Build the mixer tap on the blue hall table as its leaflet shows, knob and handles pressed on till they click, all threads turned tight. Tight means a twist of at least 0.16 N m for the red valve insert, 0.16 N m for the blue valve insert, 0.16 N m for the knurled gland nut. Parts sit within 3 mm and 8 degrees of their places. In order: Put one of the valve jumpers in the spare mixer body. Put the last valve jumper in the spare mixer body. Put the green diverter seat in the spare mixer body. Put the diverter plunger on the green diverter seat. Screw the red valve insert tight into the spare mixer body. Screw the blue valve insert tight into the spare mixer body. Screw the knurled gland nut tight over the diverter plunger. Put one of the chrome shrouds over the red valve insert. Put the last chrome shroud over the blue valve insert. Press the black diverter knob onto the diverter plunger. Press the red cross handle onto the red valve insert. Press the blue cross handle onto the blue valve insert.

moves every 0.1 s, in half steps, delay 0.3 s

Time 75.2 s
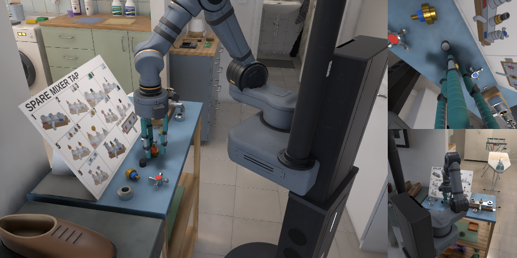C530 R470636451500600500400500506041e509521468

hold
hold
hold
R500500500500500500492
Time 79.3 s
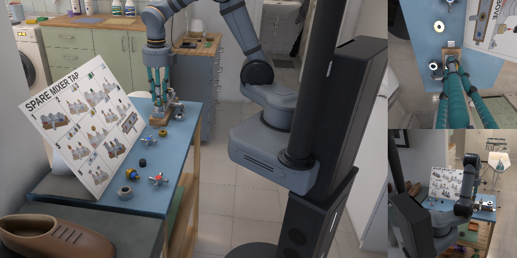C530 R469617508500600500412500452029e521519497

R500500500500608500500
R500500500500608500500e501500502
R500500500500608500500
R500500500500608500500
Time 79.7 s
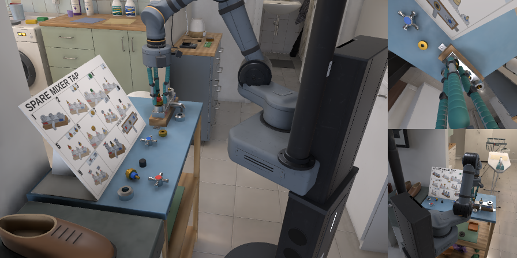C530 R469617508500600500404500530029e520518496

R500500500500608500500
R500500500500608500500
R500500500500608500500
R500500500500608500500
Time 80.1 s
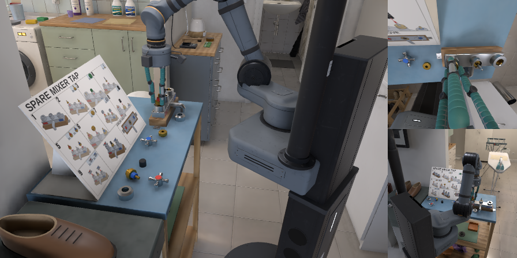C530 R469618508500600500464500593029e520518496

R500500500500608500500
R500500500500608500500
R500500500500608500500
R500500500500608500500
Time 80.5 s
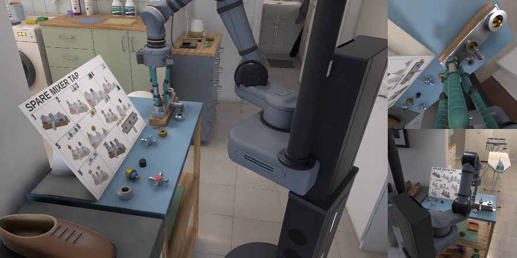C530 R469618508500600499533500594029e519517495

R500500500500610500500
R500500500500610500500
R500500500500608500500
R500500500500608500500
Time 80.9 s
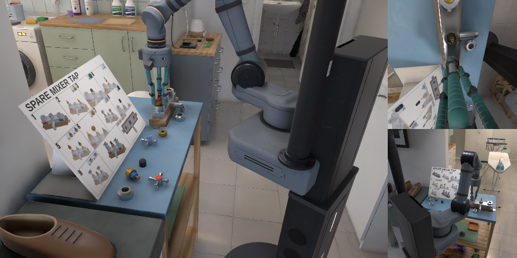C530 R469618508500600499591500542029e519516493

R500500500500608500500
R500500500500608500500
R500500500500608500500e496500495
R500500500500608500500
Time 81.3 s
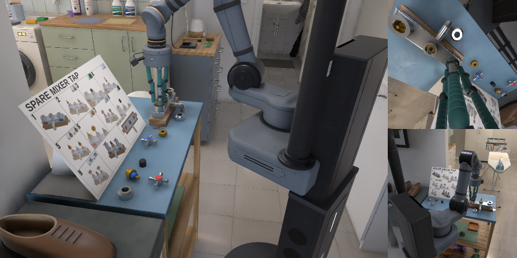C530 R469618508500600500589500454029e518516490

R500500500500608500500
R500500500500608500500
R500502500500602500510
R500502500500568500508
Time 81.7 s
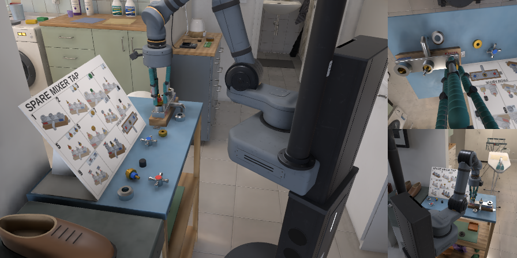C530 R469618508500600500538500407029e517515489

R500500500500528500500
hold
R500500500500500500500
hold
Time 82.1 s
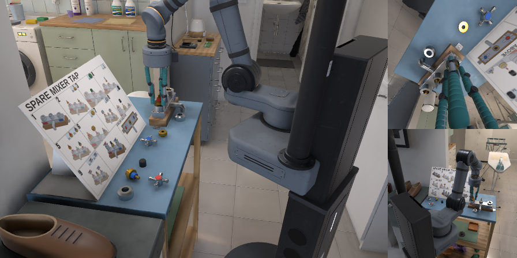C530 R469618508500600500469500405037e516515487

hold
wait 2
R500500500500456500500
R500500500500412500500
R500500500500396500500
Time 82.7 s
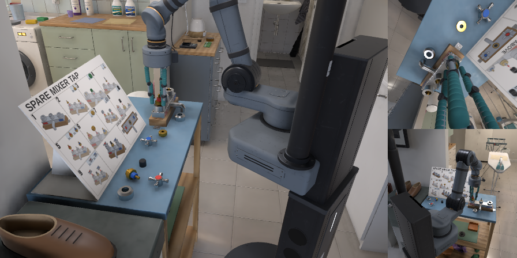C530 R469618508500600500468500405037e516515487

R500500500500396500500
R500500500500394500500
R500500500500394500500
R501500502500396500500
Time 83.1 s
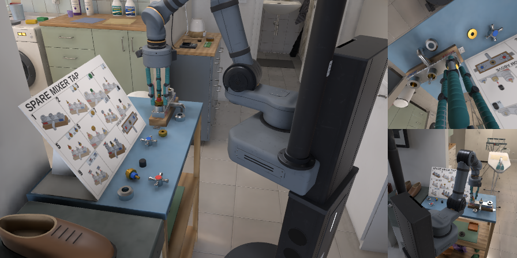C530 R469618508500600500518500402037e516515488

R500498500500396500500
R500498500500394500500
R500500500500394500500
R500502500498394501500
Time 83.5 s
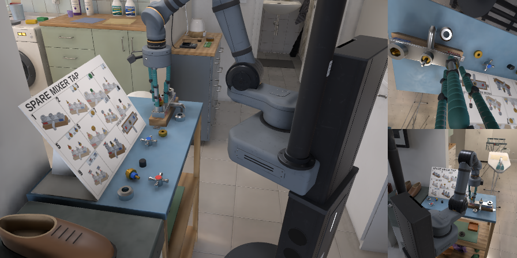C530 R469618508500600500582500443037e517516490

R500500500498394501500
R501500502500396500500
R500500500500396500500
R500500500500394500500
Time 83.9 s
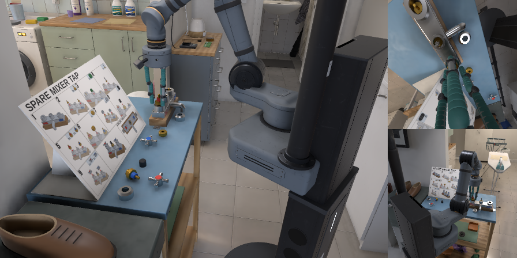C530 R469618508500600500598500518037e518516492

R500500500500394500500
R500500500499396498500
R500500500499396498500
R498500501500394500500
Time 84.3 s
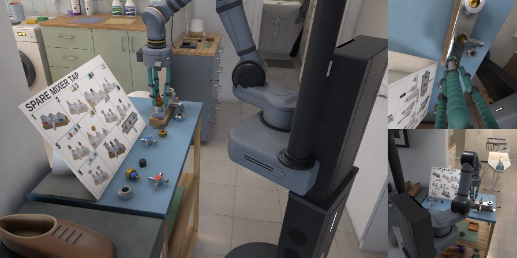C530 R469618508500600500557500582037e519517494

R500500500500394500500
R500500500500394500500
R500500500500396500500
R500500500500396500500
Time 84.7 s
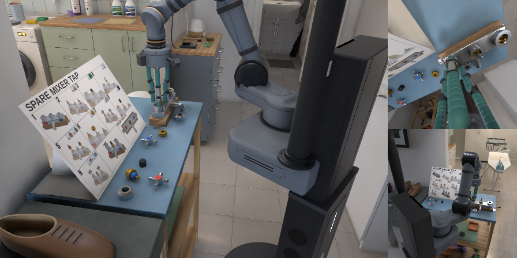C530 R469618508500600500482500598037e520517495

R500500500500402500488
R500500500500436500500
R500500500500480500500
R500500500500538500500
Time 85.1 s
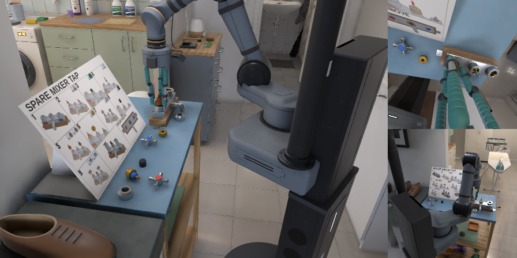C530 R469618508500600500413500549037e520518496

R500500500500582500500
R500500500500602500500
R500500500500606500492
R500500500500606500500
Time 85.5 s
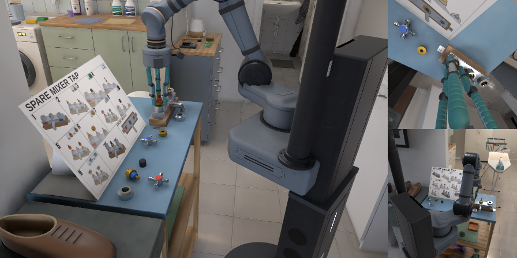C530 R469618508500600500409500542031e520518496

R500500500500606500500e501502502
R500500500500606500500
R500500500500606500500
R500500500500606500500
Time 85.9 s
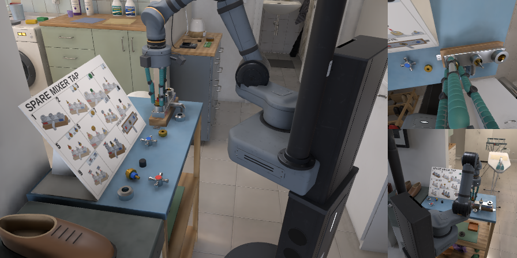C530 R469618508500600500464500593030e520517495

R500500500501606502500
R500500500501606502500
R500500500500604500500
R500500500500604500500
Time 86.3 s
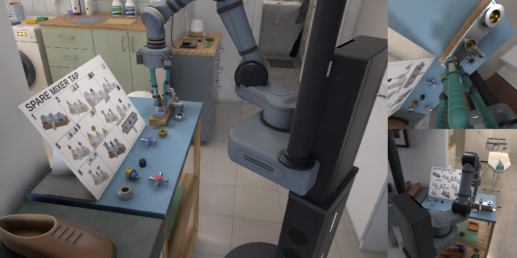C530 R469618508500600500541500591030e519517495

R500500500500606500500
R500500500500606500500
R500500500501606502500
R500500500500606500500
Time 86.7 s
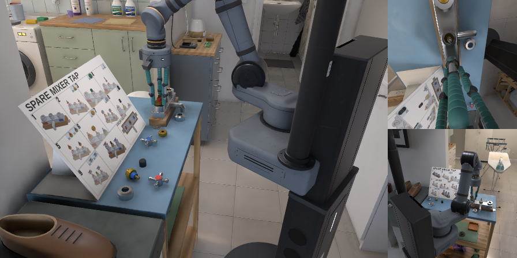C530 R469618508500600500593500535030e519517493

R500500500500604500500
R500500500500604500500
R500500500500606500500
R500500500500606500500
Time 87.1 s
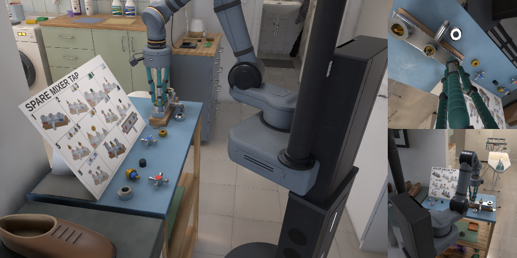C530 R469618508500600500591500459030e518516491

R500500500500606500500
R500500500500606500500
R500500500500598500510
R500500500500564500507
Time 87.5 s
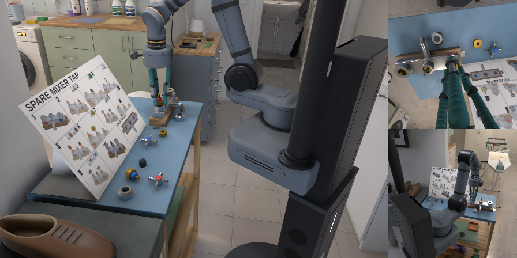C530 R469618508500600500535500406030e517516489

R500500500500526500500
R500500500500506500500
hold
hold
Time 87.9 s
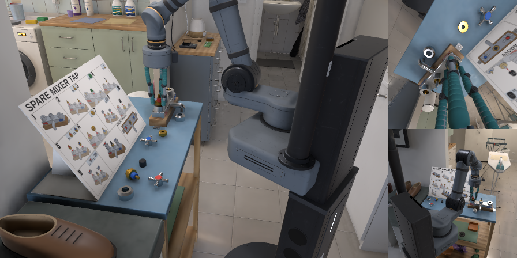C530 R469618508500600500469500405037e515515487

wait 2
R500500500500456500500
R500500500500412500500
R500500500500396500500e509502518
R500500500500394500500
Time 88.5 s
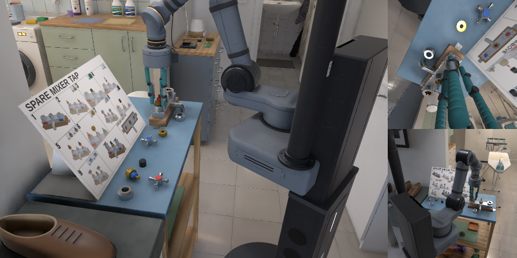C530 R469618508500600500468500405037e515515487

R501500502500394500500
R500500500500396500500
R500500500500396500500
R500500500500394500500
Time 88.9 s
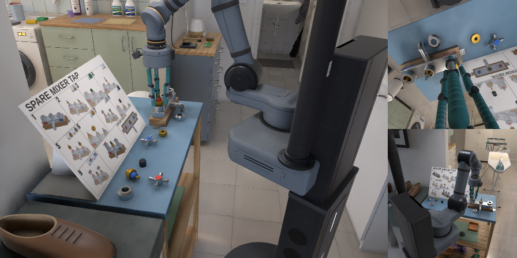C530 R469618508500600500537500407037e517516489

R500500500500394500500
R500500500500394500500
R500500500498394501500
R501500502497396499500
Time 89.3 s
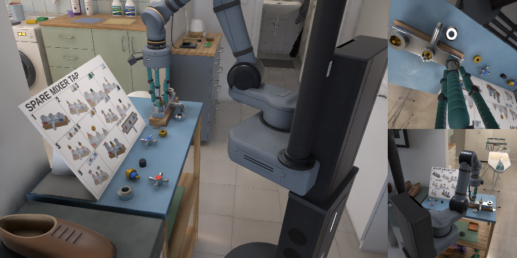C530 R469618508500600500592500460037e518516491

R501500502500396500500
R500500500500394500500
R499500498500394500500
R500500500500396500500
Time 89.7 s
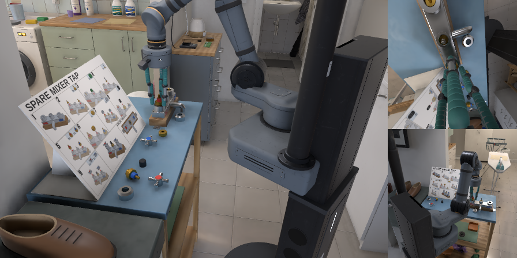C530 R469618509500600500593500537037e519517493

R500500500500396500500
R500500500500394500500
R500500500500394500500
R500500500499394498500
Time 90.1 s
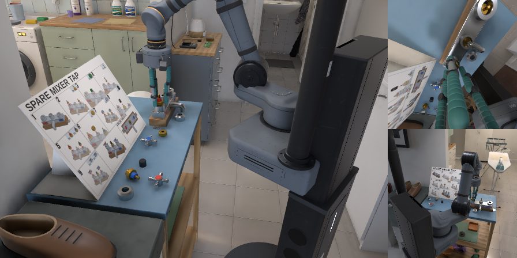C530 R469618508500600500540500592037e519517494

R500500500499394498500
R500500500500396500500
R500500500500396500500
R500500500500402500488
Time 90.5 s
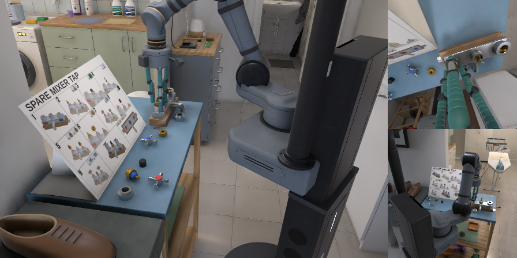C530 R469618508500600500463500593037e520518496

R500500500500436500500
R500500500500480500500
R500500500500538500500
R500500500500582500500
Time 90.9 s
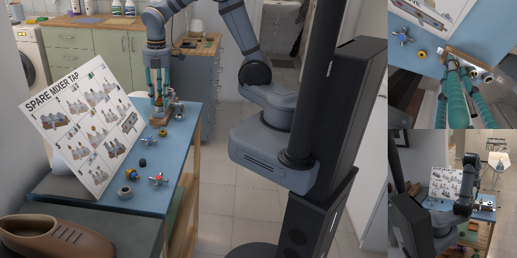C530 R469618508500600500407500536036e520518497

R500500500500602500500
R500500500500606500493
R500500500500606500504
R500500500500606500500
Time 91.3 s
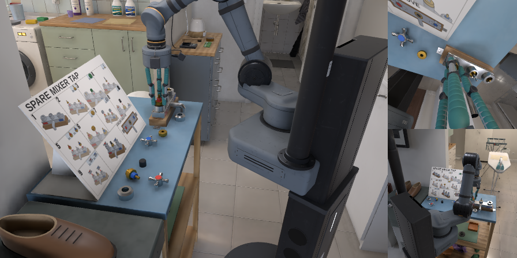C530 R469618508500600500418500558030e520518496

R500500500500606500500
R500500500500606500500
R500500500500606500500e502500499
R500500500500606500500
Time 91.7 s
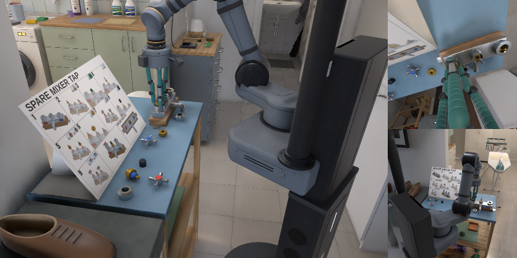C530 R469618508500600500484500599030e519518495

R500500500501606502500
R500500500501604502500
R500500500500604500500
R500500500500606500500
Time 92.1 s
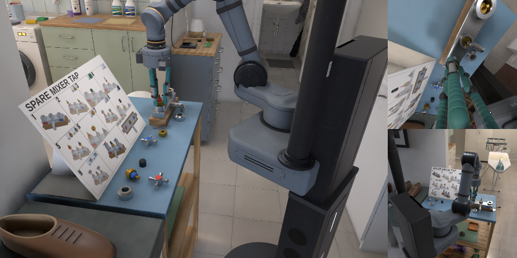C530 R469618508500600500558500581030e519517495

R500500500500606500500
R500500500500606500500
R500500500500606500500
R500500500500604500500
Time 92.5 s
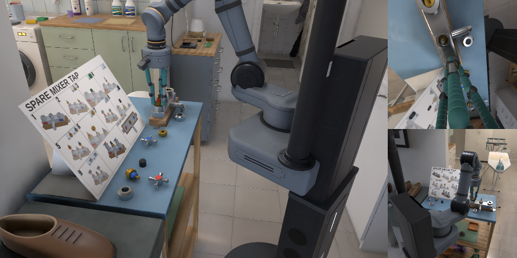C530 R469618508500600500599500516029e518517493

R500500500500604500500
R500500500500606500500
R500500500500606500500
R500500500500606500500
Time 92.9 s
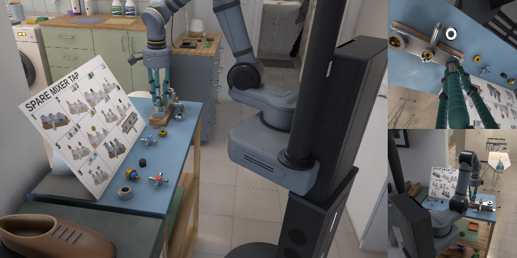C530 R469618508500600500581500442029e517516491

R500500500500606500500e498498494
R500500500500598500510
R500500500500564500508
R500500500500526500500
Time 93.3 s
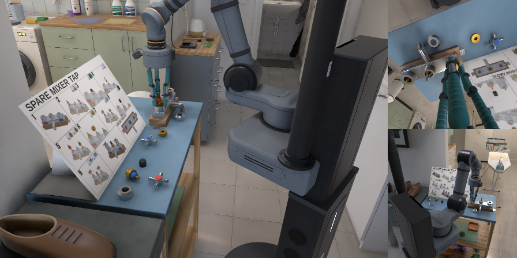C530 R469618508500600500516500401029e516516488

R500500500500506500500
hold
hold
hold
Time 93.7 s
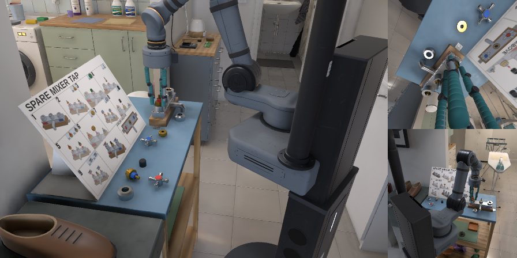C530 R469618508500600500468500405038e516515488

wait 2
R500500500500456500500
R500500500500412500500
R500500500500396500500
R500500500500396500500
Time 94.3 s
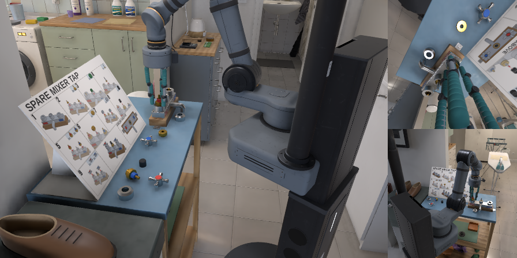C530 R469618509500600500468500405038e516515488

R500500500500394500500
R500500500500394500500
R500500500500394500500
R500500500500396500500
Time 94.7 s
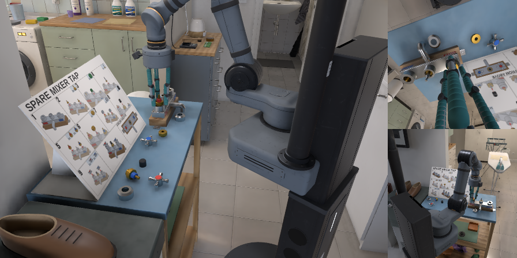C530 R469619508500600500537500407038e517516489

R500500500500396500500
R500500500498394501500
R500500500498394501500
R501500502500394500500
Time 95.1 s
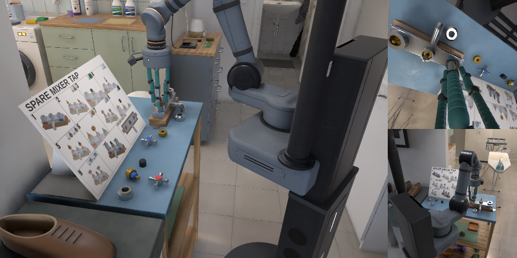C530 R469618508500600500592500460038e518516491

R500500500500396500500
R500500500500396500500
R500500500500394500500
R500500500500394500500
